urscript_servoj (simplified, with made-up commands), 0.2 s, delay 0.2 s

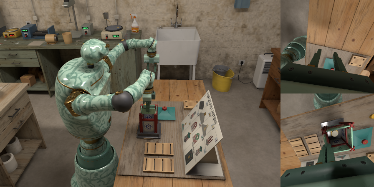R joints 122 25 -101 110 139 -99 108, 423 -70 1040, 0 0 -100, -7 100 0, 3. L joints 119 79 -92 117 149 -131 1, 394 387 1064, -1 1 -100, 100 6 -1, 39. Torso joints 291. Base. Camera 581 -1159 1839, -15 83 -53, 99 15 -4
right: servoj([2.1252, 0.4413, -1.7630, 1.9200, 2.4261, -1.7283, 1.8847])
right: rq_move(248)
left: servoj([2.0824, 1.3735, -1.6119, 2.0464, 2.6055, -2.2908, 0.0230])
left: rq_move(165)
set_torso([0.291])
set_base([0.000, 0.000, 0.0000])

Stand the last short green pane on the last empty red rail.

right: servoj([2.1149, 0.4439, -1.7673, 1.9248, 2.4099, -1.7202, 1.8831])
right: rq_move(255)
